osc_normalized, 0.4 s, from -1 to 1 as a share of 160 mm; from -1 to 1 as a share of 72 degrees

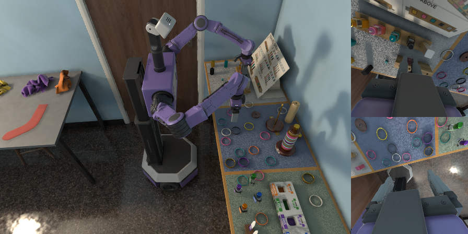R 450 -270 313, 0 0 -100, 0 -100 0, 94. L 596 255 147, 0 -1 -100, 23 -97 1, 14. Base. Camera 268 -1084 1263, -10 64 -77, 100 5 -9

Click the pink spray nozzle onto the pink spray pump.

[0.000, 0.000, 0.000, 0.000, 0.000, 0.000, -1.00, 0.085, 0.535, -0.036, 0.003, -0.003, -0.094, 1.00, 0.000, 0.000, 0.000]
